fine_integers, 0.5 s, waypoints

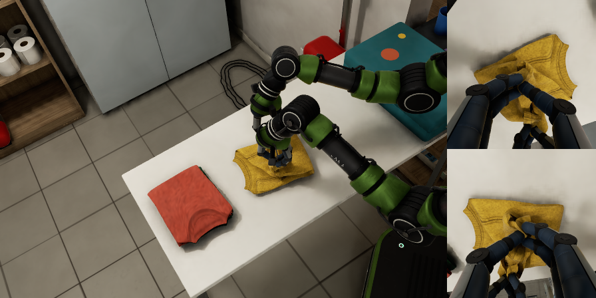R 641 -63 95, -7 2 -100, -66 -75 3, 0, tips 0 -4 144, 12 9 147, -12 6 147. L 592 31 96, -2 -7 -100, 98 18 -4, 0, tips 0 4 144, 12 -7 145, -12 -7 147. Base. Camera 360 689 1136, 30 -50 -81, -92 -37 -12
64126,-6323,9485,29332,-11093,-1222,0,0,-432,14362,1151,879,14709,-1152,617,14688,59151,3123,9584,19897,23909,-1105,0,0,435,14428,1152,-653,14525,-1151,-664,14725,0,0,0

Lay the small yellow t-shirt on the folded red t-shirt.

66540,-4285,6532,29360,-11098,-1175,0,0,2147,12677,1152,-1652,13359,-1151,-1758,13372,61525,5201,6593,19894,23899,-1067,0,0,-2290,12634,1152,1379,13408,-1152,1903,13258,6,-11,5
